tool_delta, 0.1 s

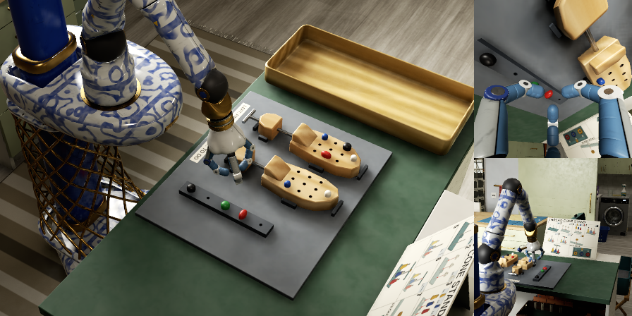R 14 1264 1129, 22 96 -17, 93 -26 -26, 30, tips 0 -23 132, 20 12 132, -20 12 132. Base. Camera 1357, 1 73 68, 100 -1 0

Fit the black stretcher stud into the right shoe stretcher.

R493451497514505506499t500500500i500500500m500500500 B500500500
